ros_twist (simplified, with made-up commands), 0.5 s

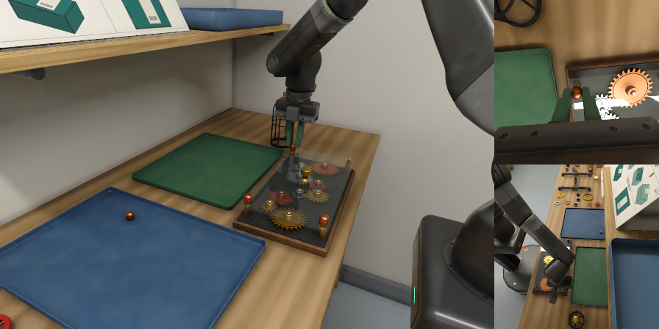R 502 -334 76, 0 0 -100, -100 0 0, 17. Camera 263 483 428, 38 -81 -45, -90 -44 4

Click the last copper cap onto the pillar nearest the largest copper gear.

twist: {linear: {x: -0.001, y: -0.001, z: 0.011}, angular: {x: 0.00, y: 0.00, z: 0.00}}
gripper: {position: 0.028}
